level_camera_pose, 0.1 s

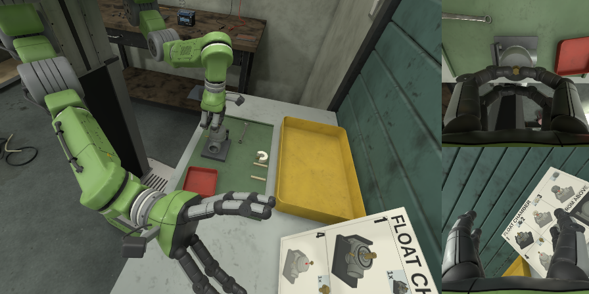R 56 298 86, 89 -11 -44, -18 80 -57, 126, tips 18 -74 147, 18 74 147, -18 74 147, -18 -74 147. L 5 472 544, 0 100 0, -27 1 -96, 8, tips 18 12 130, 18 -11 130, -18 -6 130, -18 6 130. Base. Camera 591, 5 72 69, 100 -7 0
R514575272589489456482580443126t500500500i500500500m500500500r500500500 L501618386500600500473501404008t500500500i500500500m500500500r500500500 B500500500

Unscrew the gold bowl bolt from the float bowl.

L501618384500600501524501403000t500497499i500505498m500504498r500496498
